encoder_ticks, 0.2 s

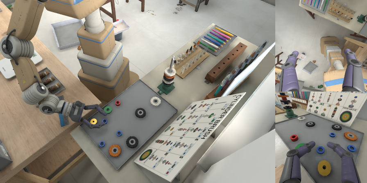R joints -23 44 20 65 -36 31 112, 345 -552 40, 88 25 -40, 27 -96 0, 32, tips 0 -24 146, 0 24 146. L joints 148 -1 -146 66 -78 73 -138, 421 213 479, 0 0 -100, 0 -100 0, 126, tips 0 75 146, 0 -74 147. Torso joints 574. Base. Camera 622 -822 804, -20 51 -83, 93 37 1
1783,2549,2275,2784,1638,2396,3320,32,0,-24,146,0,24,146,3733,2039,384,2794,1160,2878,481,126,0,75,146,0,-74,147,574,0,0,2048

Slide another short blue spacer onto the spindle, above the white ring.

1783,2548,2275,2786,1639,2394,3321,33,0,-25,146,0,24,146,3733,2039,384,2794,1160,2878,481,126,0,75,146,0,-74,147,574,0,0,2048
